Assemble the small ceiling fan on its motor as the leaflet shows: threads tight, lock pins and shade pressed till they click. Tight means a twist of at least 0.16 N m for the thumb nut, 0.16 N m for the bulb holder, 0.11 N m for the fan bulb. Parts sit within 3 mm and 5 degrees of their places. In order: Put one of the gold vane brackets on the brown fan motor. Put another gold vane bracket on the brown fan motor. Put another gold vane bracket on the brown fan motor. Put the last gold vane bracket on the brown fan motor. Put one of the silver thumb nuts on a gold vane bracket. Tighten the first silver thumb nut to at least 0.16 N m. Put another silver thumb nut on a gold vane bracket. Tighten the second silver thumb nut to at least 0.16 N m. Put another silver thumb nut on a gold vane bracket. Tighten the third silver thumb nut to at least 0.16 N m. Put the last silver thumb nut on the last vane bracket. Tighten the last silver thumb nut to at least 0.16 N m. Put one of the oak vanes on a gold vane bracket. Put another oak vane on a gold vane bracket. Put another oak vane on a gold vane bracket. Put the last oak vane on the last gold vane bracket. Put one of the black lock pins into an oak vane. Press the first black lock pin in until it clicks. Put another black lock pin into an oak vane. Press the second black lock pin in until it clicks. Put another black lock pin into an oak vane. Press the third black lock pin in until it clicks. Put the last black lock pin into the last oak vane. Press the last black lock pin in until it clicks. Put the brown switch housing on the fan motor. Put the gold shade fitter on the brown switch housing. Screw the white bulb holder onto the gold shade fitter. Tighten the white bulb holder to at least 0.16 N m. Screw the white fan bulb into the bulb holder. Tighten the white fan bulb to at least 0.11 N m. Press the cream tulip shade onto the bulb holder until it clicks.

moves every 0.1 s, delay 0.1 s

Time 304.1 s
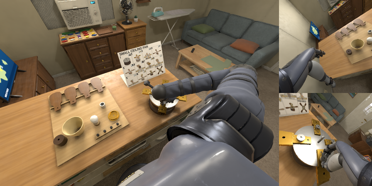C550 R540644350500600500574500568018t511529624i524563625m506562625r490542557l478542551e597571329 L384571241500600500565500424096t515512623i521394624m504394625r487393622l472396602e392548145 E460550

R500501501500517500500e492512503
R500501501500512500500
R499501502500505500500t513521493r500501499
hold
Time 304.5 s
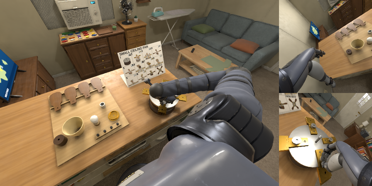C550 R540644350500600500584500555017t511530624i524563625m506561625r490542556l478542551e595574330 L384571241500600500565500424096t515512623i521394624m504394625r487393622l472396602e392548145 E460550

hold
Rt510515496i498493498m499494497
Rt503504499i499498499m500498499
Rt500499500i500501500m500501500
Rt500498500i500502500m501503500
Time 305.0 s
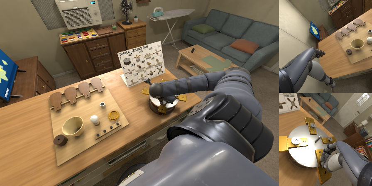C550 R540644350500600499584500554018t511530624i524564625m506561625r490543556l478542551e594574330 L384571241500600500565500424096t515512623i521394624m504394625r487393622l472396602e392548145 E460550

Rt501497500i500503500m500504500
Rt502496500i500505500m500505500r500499501
Rt504493500i500506500m500509500r500499502l500499501
Rt505494500i500505500m500507500r500498506l501498505
